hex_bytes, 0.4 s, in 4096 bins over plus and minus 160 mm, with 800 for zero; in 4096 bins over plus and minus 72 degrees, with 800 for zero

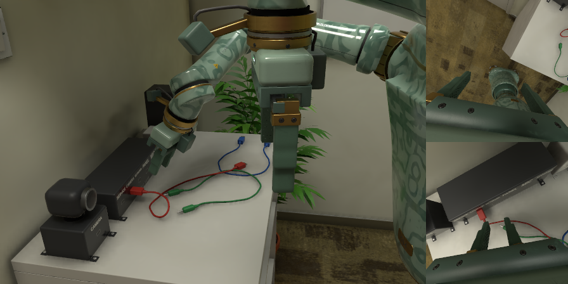R -135 395 772, -42 89 21, 46 1 89, 32. L 63 191 391, 0 100 0, 2 0 100, 110. Base. Camera 1280, -2 41 91, 100 4 0

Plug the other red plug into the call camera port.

723A9A71666183FAD3ABA800800800800800800000800800800
